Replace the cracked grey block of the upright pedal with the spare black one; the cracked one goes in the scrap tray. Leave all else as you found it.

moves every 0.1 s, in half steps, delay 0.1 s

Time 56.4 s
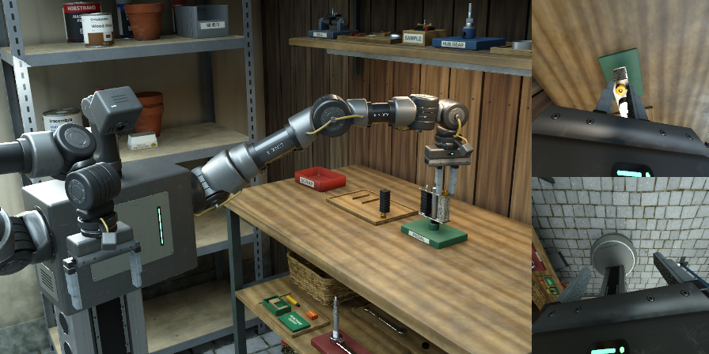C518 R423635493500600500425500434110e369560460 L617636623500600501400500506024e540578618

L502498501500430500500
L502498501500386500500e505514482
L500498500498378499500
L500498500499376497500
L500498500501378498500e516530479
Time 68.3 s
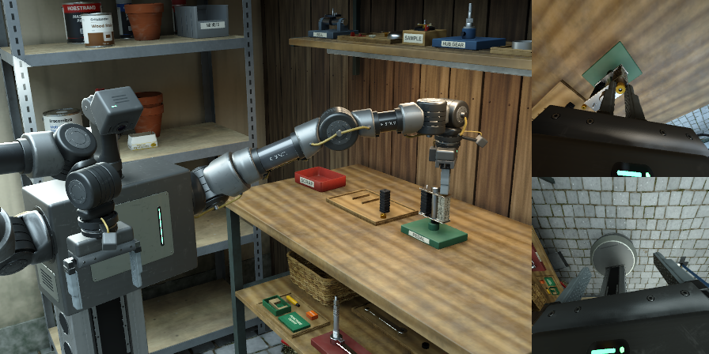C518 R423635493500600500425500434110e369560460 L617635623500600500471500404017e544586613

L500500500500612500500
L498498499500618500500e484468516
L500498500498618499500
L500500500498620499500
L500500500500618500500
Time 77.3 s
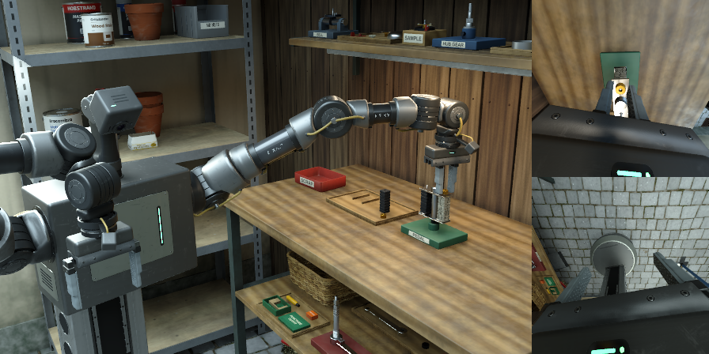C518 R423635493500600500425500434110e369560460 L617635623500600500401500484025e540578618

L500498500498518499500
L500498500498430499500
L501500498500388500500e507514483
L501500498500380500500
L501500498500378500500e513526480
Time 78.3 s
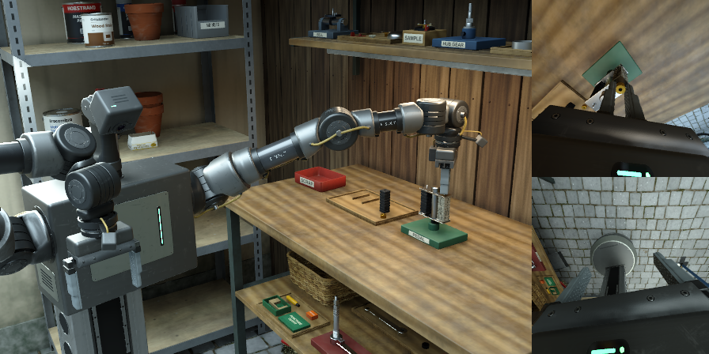C518 R423635493500600500425500434110e369560460 L617635623500600500471500404017e544586613

L500498500500610500500
L498496499500618500500
L498498499500618500500
L500500500500620500500
L500500500498620499500
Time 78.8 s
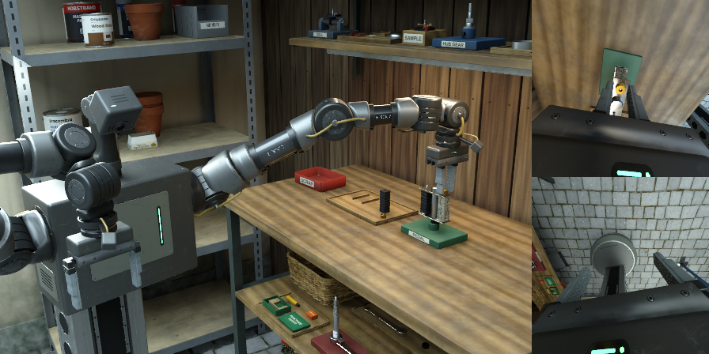C518 R423635493500600500425500434110e369560460 L617635623500600501408500462025e541579617

L500500500498602499476
L499498502500518500500
L500500500500430500500
L501500498500390500500e510516483
L501500498500380500500
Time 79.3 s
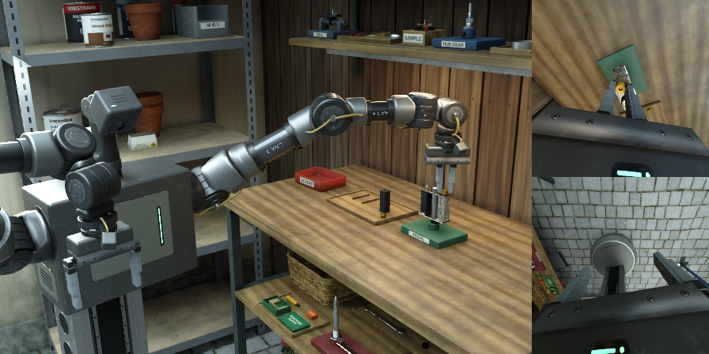C518 R423635493500600500425500434110e369560460 L617635624500600500400500501017e540577619

L501500498498378499500
L501500498498378499500e517532482
L503500499500378500500
L503500499500386500500
L503500499501428498500
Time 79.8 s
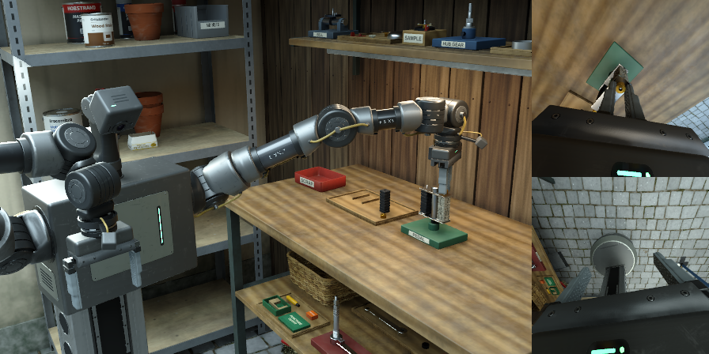C518 R423635493500600500425500434110e369559460 L617635624499600500454500411017e543585614

L503500499499472497500
hold
L503500499501498498500
L503500499501506498510
L503500499500548500507
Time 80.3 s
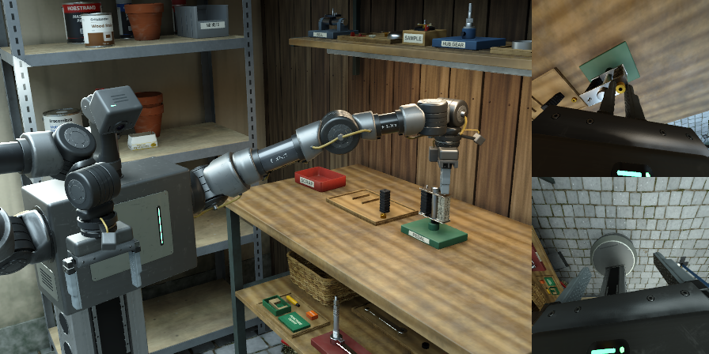C518 R423635493500600500425500434110e369560460 L617634623500600500484500401017e545588612

L500500500500594500500
L499500502500614500500
L498498499499618497500
L500498500498620499500
L500498500500618500500
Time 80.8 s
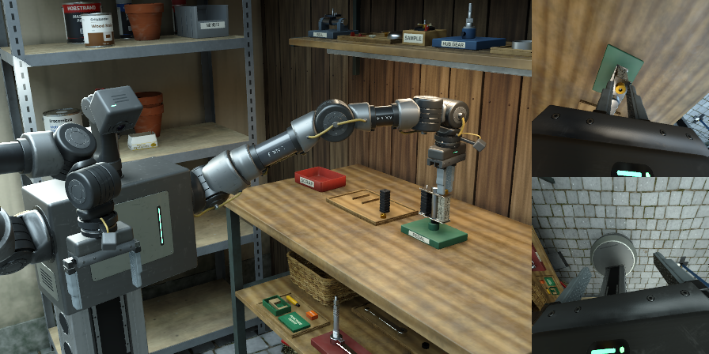C518 R423635493500600500425500434110e369560460 L617635623500600500418500443024e541579616

L500500500500618500500
L500500500500602500476
L500500500500520500500
L500500500500432500500
L501500498498388499500e506510485
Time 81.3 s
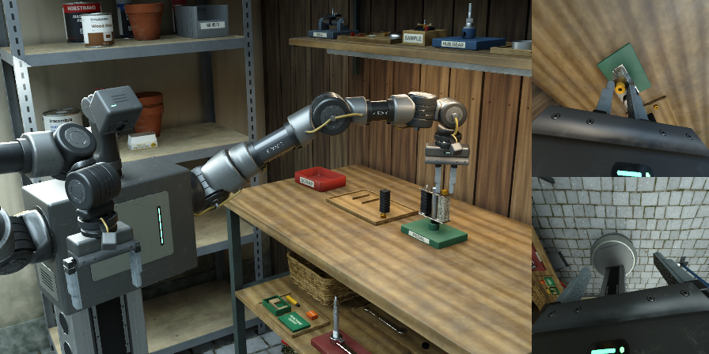C518 R423635493500600500425500434110e369560460 L617635624500600500402500520020e539577619

L498500499498380499500
L498500499500380500500
L498500499500378500500
L500500500500378500500e518540480
L500500500500396500510
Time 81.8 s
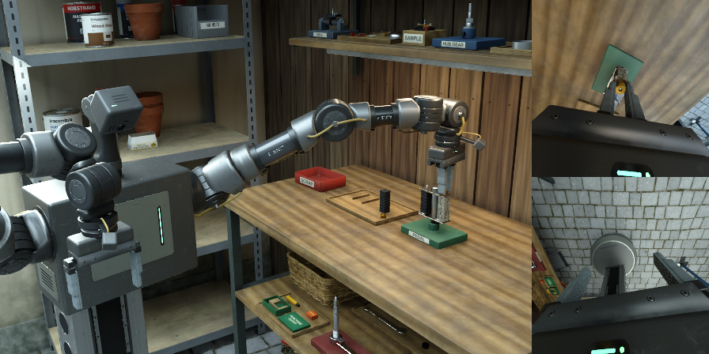C518 R423635493500600500425500434110e369559460 L617635624500600500436500423017e542581615

L500500500500480500507
L500500500500568500500
L497498501500612500500e485468515
L498498499500620500500
L501498498500620500500
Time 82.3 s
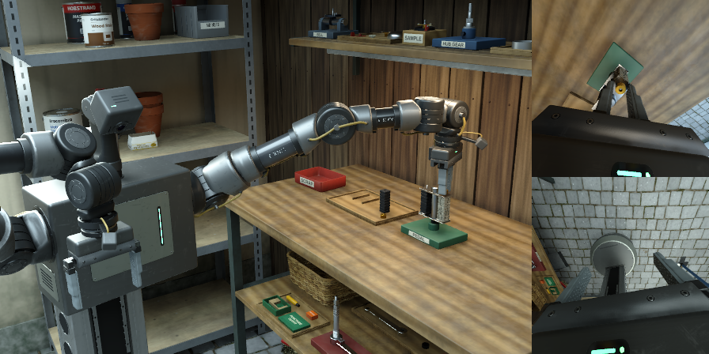C518 R423635493500600500425500434110e369560460 L617635624500600500433500426024e542582615

L500500500500618500500
L499500502498618499500
L499498502498602499476
L500498500500520500500
L501500498500432500500
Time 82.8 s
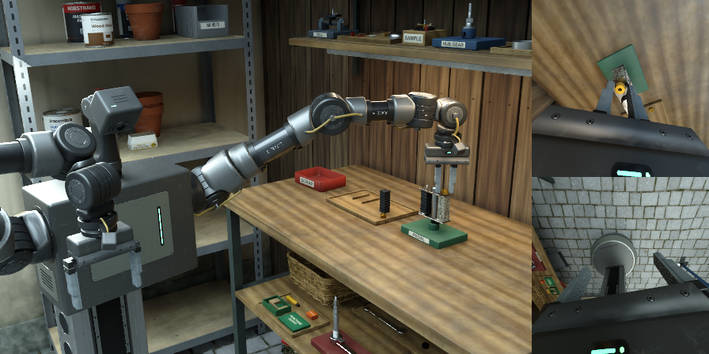C518 R423635493500600500425500434110e369560460 L617634624500600500403500523024e539577619

L501500498500388500500
L498500499500378500500e510518483
L498500499498378499500
L498500499498378499500
L500500500500380500500e521540479
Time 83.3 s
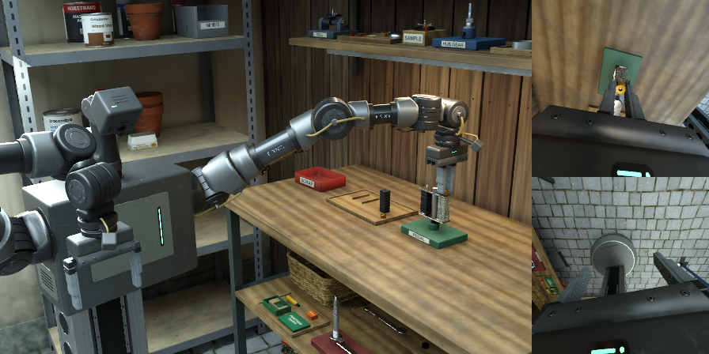C518 R423635493500600500425500434110e368560460 L617634624500600500420500440017e541580616

L500500500500398500510
L500500500500478500507
L500500500500566500500
L500500500500610500500
L500500500500622500500
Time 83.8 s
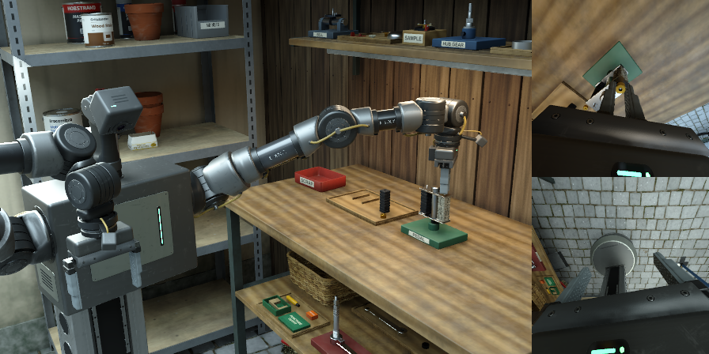C518 R423635493500600500425500434110e369560460 L617634624500600500452500412017e543583614

L500500500500622500500
L500500500500622500500
L500500500500620500500
L497498501500602500476
L497498501500520500500
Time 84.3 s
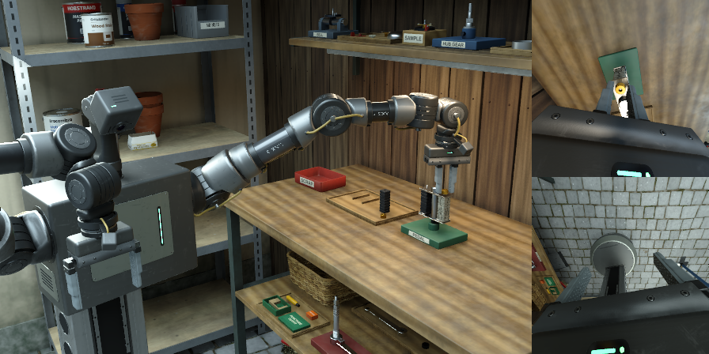C518 R423635493500600500425500434110e369560460 L617635623500600500400500506024e539577619

L500498500500430500500
L500498500500388500500e508514482
L498498499500382500500
L498498499500380500500
L498498499500380500500e515530481
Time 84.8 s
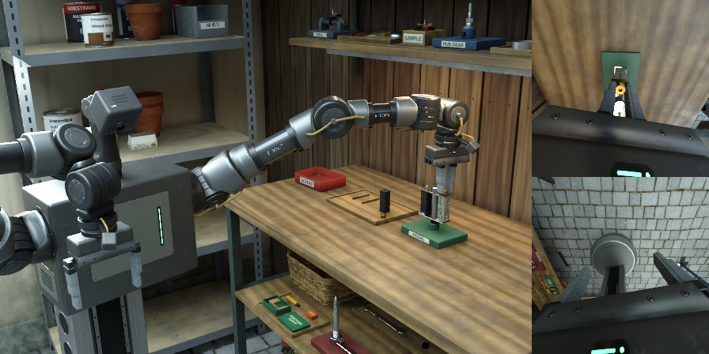C518 R423635493500600500425500434110e369560460 L617635623500600500409500458017e541579617

L498498499500380500500
L498498499501398498510
L497498501501482498507e505508496
L497498501500570500500
L497498501500612500500
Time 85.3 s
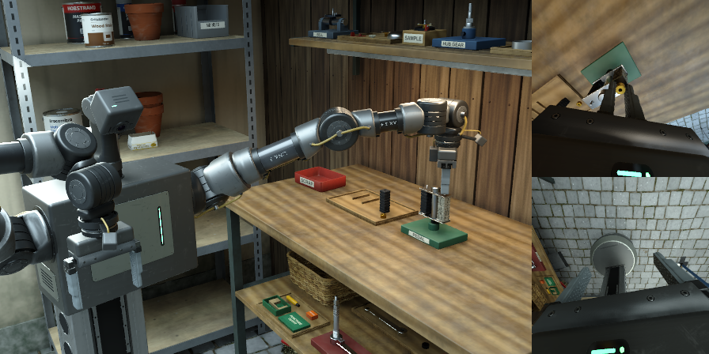C518 R423635493500600500425500434110e369560460 L617635623500600500468500405017e544585613

L500498500500620500500
L500500500500620500500
L500502500500618500500
L500500500500620500500
L500498500500602500477
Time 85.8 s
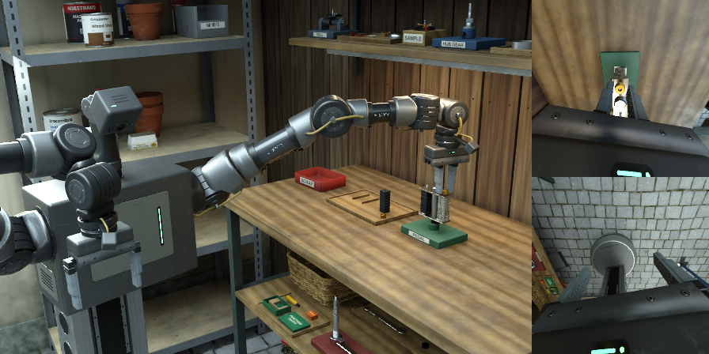C518 R423635493500600500425500434110e369560460 L617635623500600500401500484024e540578618

L500498500498520499500
L500500500498430499500
L498500499500388500500
L498500499500380500500e513522480
L498500499500380500500
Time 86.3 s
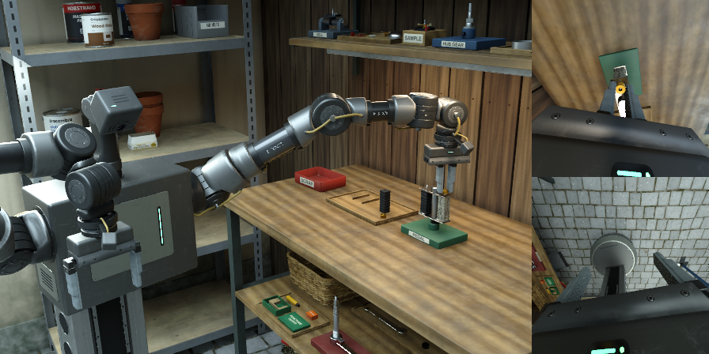C518 R423635493500600500425500434110e369560460 L617634624500600500402501480017e540577618

L498500499500380500500
L500500500498380499500
L500500500498388499500
L500496500500430500500
L498494499
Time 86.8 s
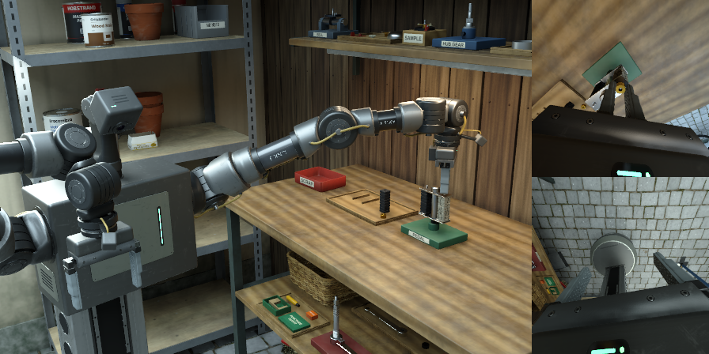C518 R423635493500600500425500434110e369560460 L617634624501600500474500403017e544586613

L498494499500496500500
hold
hold
hold
L500488500
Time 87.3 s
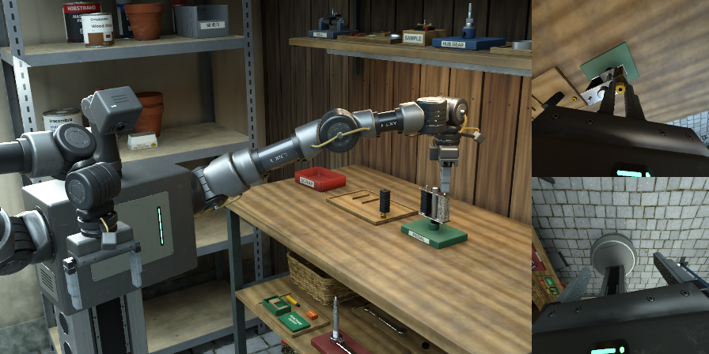C518 R423635493500600500425500434110e369560460 L617633623500600500485500401017e544587613

L498478503500502500500
L494480510500508500500e498496503
L490488522500512500500
L485496540500520500500
L478498552500528500500
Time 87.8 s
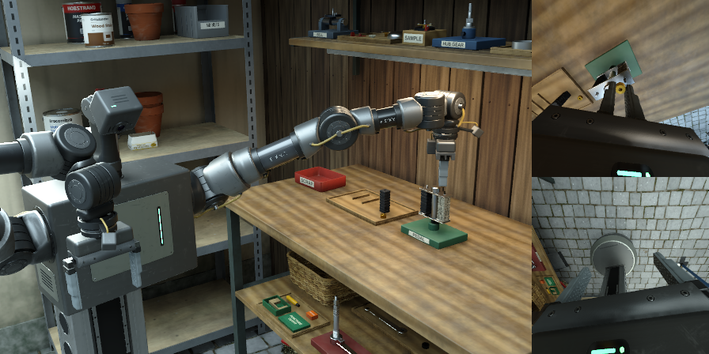C518 R423635493500600500425500434110e369560460 L616630627500600500478500402017e543585614

L473498561500532500500
L472498567502534501500
L473500565502534501500
L474502563500534500500
L475510557500530500500
